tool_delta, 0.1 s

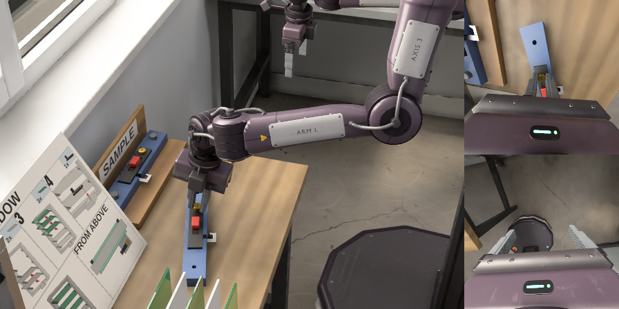R 151 916 1554, 0 100 0, 36 0 93, 110. L -90 974 1072, -16 98 6, 94 17 -30, 16. Base. Camera 1027, -1 62 79, 100 2 0

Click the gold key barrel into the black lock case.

R501500500500500500500 L500496502486499500484 B500500500
